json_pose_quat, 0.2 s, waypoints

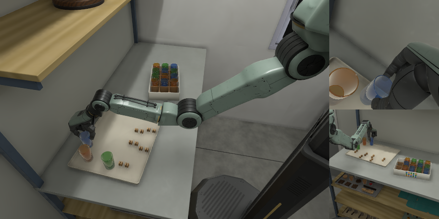R 670 505 78, 2 1 -100, 84 54 3, 26, tips 20 24 148, 20 85 149, 8 52 88, -13 49 78. Base. Camera -2 673 817, 50 -52 -69, -72 -70 1
{"arm": {"position": [0.670, 0.505, 0.078], "rotation": [0.007, 0.481, 0.877, 0.011], "gripper": 0.026, "thumb": [0.020, 0.024, 0.148], "index": [0.020, 0.085, 0.149], "middle": [0.008, 0.052, 0.088], "ring": [-0.013, 0.049, 0.078]}, "base": [0.000, 0.000, 0.000]}

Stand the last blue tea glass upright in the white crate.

{"arm": {"position": [0.670, 0.505, 0.087], "gripper": 0.010, "thumb": [0.020, 0.035, 0.147], "index": [0.022, 0.073, 0.147], "middle": [0.008, 0.052, 0.084], "ring": [-0.013, 0.049, 0.075]}}
